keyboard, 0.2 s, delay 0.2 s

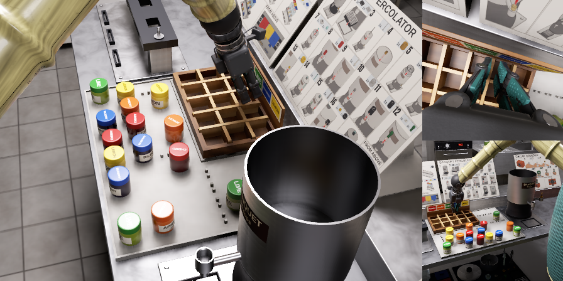R 105 755 955, 33 94 10, 28 0 -96, 16. Camera 842, 2 69 72, 100 -2 0

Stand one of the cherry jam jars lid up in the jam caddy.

> a26 r3 s29 k1 j3 z38
